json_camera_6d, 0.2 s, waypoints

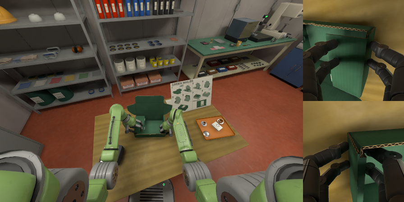R 105 247 822, -20 63 75, -98 -11 -17, 7, tips 19 -14 144, 18 9 143, -18 9 143, -18 -13 144. L -111 210 776, 37 60 70, -93 26 27, 51, tips 18 33 147, 18 -33 147, -18 -33 147, -18 33 147. Base. Camera 812, 0 -65 -76
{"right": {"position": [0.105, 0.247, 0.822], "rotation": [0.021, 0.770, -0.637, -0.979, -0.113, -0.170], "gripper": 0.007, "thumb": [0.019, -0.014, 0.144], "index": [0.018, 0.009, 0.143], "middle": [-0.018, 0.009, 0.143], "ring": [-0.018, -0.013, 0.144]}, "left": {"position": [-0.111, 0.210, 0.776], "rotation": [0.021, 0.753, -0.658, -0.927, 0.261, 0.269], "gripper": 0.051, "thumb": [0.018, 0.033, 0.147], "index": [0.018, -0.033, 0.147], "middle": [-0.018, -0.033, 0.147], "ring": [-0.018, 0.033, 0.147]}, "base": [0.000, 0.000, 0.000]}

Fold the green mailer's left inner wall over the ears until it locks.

{"right": {"position": [0.105, 0.248, 0.822], "rotation": [0.022, 0.769, -0.639, -0.978, -0.115, -0.172], "gripper": 0.000, "thumb": [0.018, -0.012, 0.143], "index": [0.018, 0.004, 0.141], "middle": [-0.018, 0.004, 0.140], "ring": [-0.018, -0.009, 0.143]}, "left": {"position": [-0.110, 0.213, 0.779], "rotation": [0.022, 0.754, -0.657, -0.956, 0.208, 0.207], "gripper": 0.045, "thumb": [0.018, 0.033, 0.147], "index": [0.018, -0.027, 0.147], "middle": [-0.018, -0.027, 0.147], "ring": [-0.018, 0.033, 0.147]}, "base": [0.000, 0.000, 0.000]}
